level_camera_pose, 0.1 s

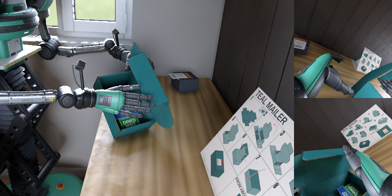R -44 396 855, 47 28 84, 88 -3 -48, 29, tips 55 104 74, 27 144 97, 4 153 102, -18 146 97, -40 123 85. L -13 393 1130, 21 31 -93, -98 4 -21, 96, tips 15 10 124, 24 -100 125, 6 -103 125, -10 -40 66, -21 -39 59. Base. Camera 1419, 2 43 90, 100 -5 0
R489599464547528584588497452029t500500500i500500500m500500500r500500500l500500500 L497598533521531407402504479096t500500500i500500500m500500500r500500500l500500500 B500500500

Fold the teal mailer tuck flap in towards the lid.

R489599464547527584588498452029m498498501r500501499l500501500 L494596532513542410401509490075t500488500i500514500m500512500
